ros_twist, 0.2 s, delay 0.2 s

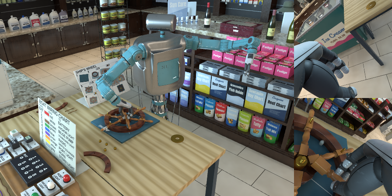R 318 -478 89, 0 0 -100, 29 96 0, 11, tips 16 31 124, 21 58 126, 5 58 125. L 539 379 264, 0 0 -100, -59 81 0, 30, tips 15 -24 124, 21 -69 125, 4 -70 125. Base. Camera 1634 -1116 991, -76 46 -47, 53 85 -3

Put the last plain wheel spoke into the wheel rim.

right_twist: {linear: {x: 0.001, y: 0.002, z: -0.020}, angular: {x: 0.10, y: -0.07, z: 0.00}}
right_gripper: {position: 0.000}
right_thumb: {thumb_x: 0.000, thumb_y: 0.000, thumb_z: 0.000}
right_index: {index_x: 0.000, index_y: 0.000, index_z: 0.000}
right_middle: {middle_x: 0.000, middle_y: 0.000, middle_z: 0.000}
left_twist: {linear: {x: 0.000, y: 0.000, z: 0.000}, angular: {x: 0.00, y: 0.00, z: 0.00}}
left_gripper: {position: 0.031}
left_thumb: {thumb_x: 0.000, thumb_y: 0.000, thumb_z: 0.000}
left_index: {index_x: 0.000, index_y: 0.000, index_z: 0.000}
left_middle: {middle_x: 0.000, middle_y: 0.000, middle_z: 0.000}
cmd_vel: {linear: {x: 0.000, y: 0.000}, angular: {z: 0.00}}
